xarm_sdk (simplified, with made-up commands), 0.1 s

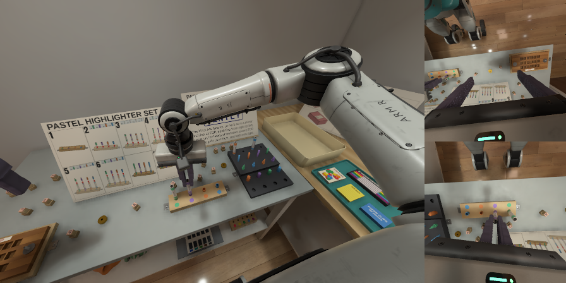R 426 -36 888, 0 0 -100, 22 98 0, 11. L 379 315 1093, 0 0 -100, 0 100 0, 128. Base. Head -19 42. Camera 149 -27 1312, 70 -24 -67, -33 -95 0
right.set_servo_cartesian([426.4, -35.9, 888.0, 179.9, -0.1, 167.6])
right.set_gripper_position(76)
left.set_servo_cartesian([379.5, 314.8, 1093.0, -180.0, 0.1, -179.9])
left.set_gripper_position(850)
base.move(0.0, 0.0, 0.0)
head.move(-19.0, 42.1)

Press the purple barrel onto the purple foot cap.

right.set_servo_cartesian([426.5, -36.2, 877.1, 179.9, -0.2, 167.6])
right.set_gripper_position(0)
left.set_servo_cartesian([379.8, 314.8, 1093.0, -180.0, 0.0, -179.9])
base.move(-0.1, 0.1, 0.0)
head.move(-18.8, 42.0)
